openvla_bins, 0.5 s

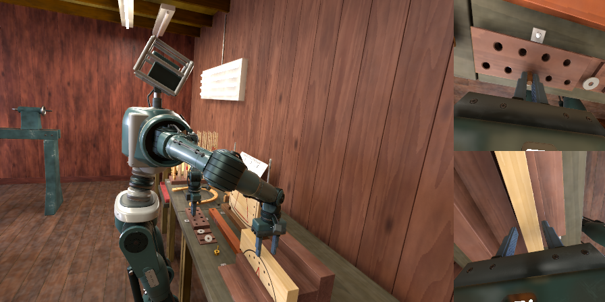R 138 354 866, -8 98 20, -94 -1 -33, 50. L -184 338 1348, -9 98 18, 35 20 -91, 11. Base. Camera 653, 8 -98 -19

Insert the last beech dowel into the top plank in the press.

127 144 131 128 128 128 116 128 128 128 128 128 128 0 128 128 128
